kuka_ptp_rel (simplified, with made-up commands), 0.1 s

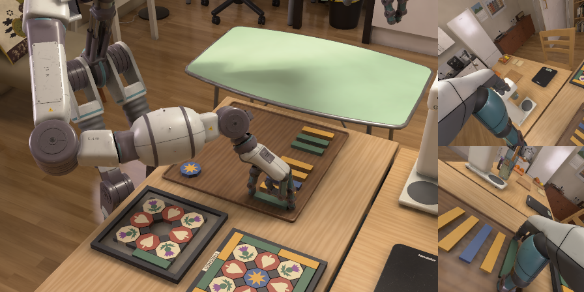R joints 76 30 -73 103 29 -68 51, 711 33 24, 0 0 -100, 94 34 0, 67, tips 22 0 153, 22 120 155, 9 54 92. L joints 93 49 -31 106 58 -106 33, 740 325 499, 0 0 -100, -100 0 0, 119, tips 22 14 152, 30 -130 154, 6 -130 154. Torso joints 464. Camera 1594 -889 1135, -62 52 -59, 65 76 -1

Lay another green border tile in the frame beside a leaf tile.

R: GRIP(50.0)
R: SET_middle({middle_x 0.0, middle_y 1.1, middle_z -0.7})
